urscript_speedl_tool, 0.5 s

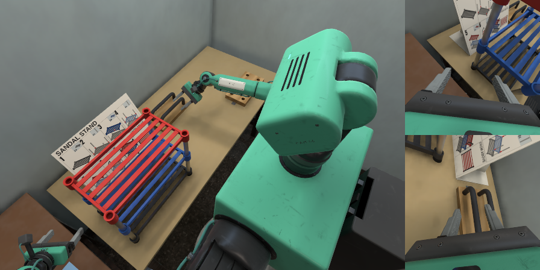R -127 927 863, -75 62 -23, -65 -62 43, 51. L -468 841 185, -4 65 76, 100 -1 6, 90. Base. Camera 1074, 0 82 58, 100 0 0

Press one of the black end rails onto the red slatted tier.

speedl(in_tool([-0.017, -0.010, 0.008, -0.02, -0.01, 0.00]), a=5) # right
rq_move(138) # right
speedl(in_tool([0.000, 0.000, 0.000, 0.00, 0.00, 0.00]), a=5) # left
rq_move(47) # left
set_base([0.000, 0.000, 0.000])
